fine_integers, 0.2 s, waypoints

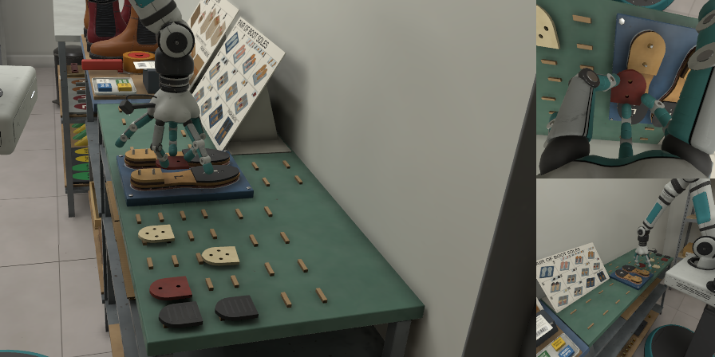R 458 17 97, 0 -1 -100, 62 79 0, 47, tips 0 -28 147, 112 -36 129, 20 28 146, -18 27 147, -112 -37 129. Base. Camera 393 -1233 641, 19 89 -42, 98 -18 8
45763,1705,9687,10225,29663,-88,4727,0,-2760,14691,11158,-3612,12941,2008,2799,14624,-1810,2742,14681,-11166,-3656,12931,0,0,0

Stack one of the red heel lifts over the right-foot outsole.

43521,6271,9782,10230,29718,-25,3222,0,-1250,13981,11199,-3632,12904,1015,1448,13989,-791,1507,14004,-11169,-3666,12923,-1,-11,0
